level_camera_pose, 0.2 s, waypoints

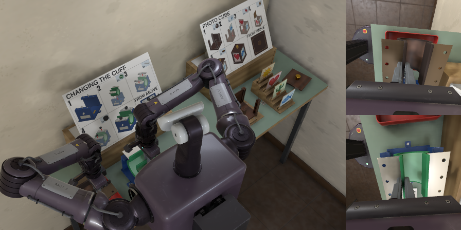R -75 1414 932, 0 100 0, -63 0 78, 6. L -268 1402 784, 0 100 0, -63 0 78, 6. Base. Camera 1572, 2 77 64, 100 -2 0
R481853483500600500437500578006 L433851446500600500437500578006 B500500500

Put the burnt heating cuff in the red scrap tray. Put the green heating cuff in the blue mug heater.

R481856483500600500437500578001 L433856446500600500436500577000
